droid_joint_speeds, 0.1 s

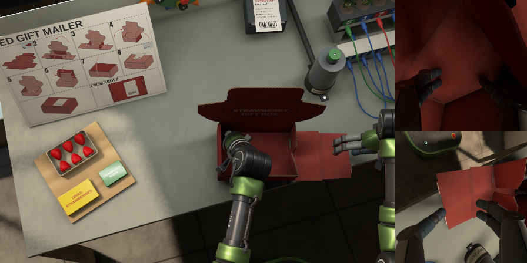R joints 17 1 103 -10 -105 -93, 462 -283 848, 14 48 -86, 25 83 50, 55, tips 0 -36 146, 12 35 147, -12 35 147. L joints -28 7 90 -24 -63 -115, 541 -16 821, 10 -29 -95, 90 44 -4, 68, tips 0 42 145, 12 -43 146, -12 -43 147. Torso joints 658. Base. Camera 231 211 2168, 29 -8 -95, -27 -96 0

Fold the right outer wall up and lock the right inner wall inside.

[0.01, 0.00, 0.01, 0.00, -0.01, -0.01, 0.56, 0.000, 0.000, 0.000, 0.000, 0.000, 0.000, 0.000, 0.000, 0.000, 0.00, 0.00, 0.00, 0.00, 0.00, 0.00, 0.43, 0.000, 0.018, 0.002, 0.000, 0.000, 0.000, 0.000, 0.000, 0.000, -0.002, 0.000, 0.000, 0.00]
